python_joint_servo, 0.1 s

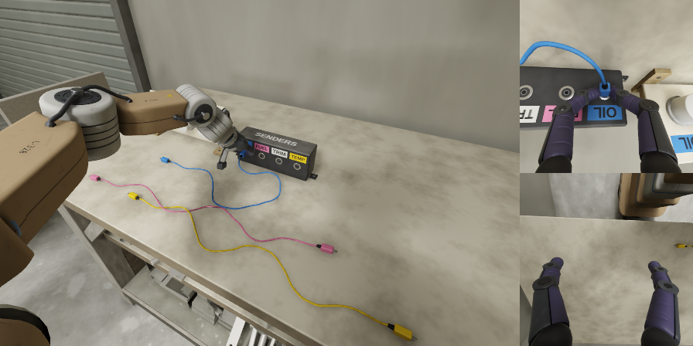R joints 155 44 -139 109 -81 39 49, 339 -381 218, 0 0 -100, 0 100 0, 126, tips 0 -74 146, 0 74 147. L joints 91 39 -102 61 -43 -16 29, 659 407 54, 66 11 -74, -16 99 0, 8, tips 0 10 144, 0 -15 145. Torso joints 548. Base. Head 28 38. Camera 95 41 495, 69 37 -62, 47 -88 0
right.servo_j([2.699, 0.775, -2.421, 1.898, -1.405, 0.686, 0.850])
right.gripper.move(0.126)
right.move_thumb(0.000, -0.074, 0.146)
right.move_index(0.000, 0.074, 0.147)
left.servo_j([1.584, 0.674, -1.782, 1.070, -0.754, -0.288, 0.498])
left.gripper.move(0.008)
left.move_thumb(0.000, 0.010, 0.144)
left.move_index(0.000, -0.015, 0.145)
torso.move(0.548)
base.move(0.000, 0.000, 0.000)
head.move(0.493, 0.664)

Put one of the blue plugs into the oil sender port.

right.servo_j([2.703, 0.778, -2.421, 1.903, -1.407, 0.686, 0.851])
left.servo_j([1.585, 0.677, -1.781, 1.079, -0.756, -0.292, 0.504])
left.gripper.move(0.000)
left.move_thumb(0.000, 0.002, 0.140)
left.move_index(0.000, -0.002, 0.140)
